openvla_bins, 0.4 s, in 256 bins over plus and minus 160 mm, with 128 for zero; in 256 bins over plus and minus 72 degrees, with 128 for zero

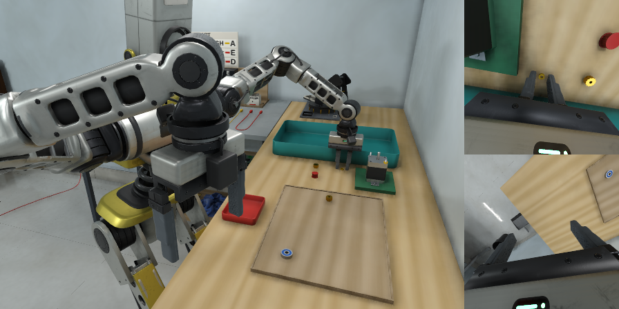R -34 95 443, 3 91 42, 66 -33 68, 110. L 397 41 1214, 3 91 42, -94 -12 33, 23. Base. Camera 1369, -3 -91 -42

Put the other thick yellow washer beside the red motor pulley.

128 128 128 128 128 128 255 134 90 99 128 128 128 53 128 128 128
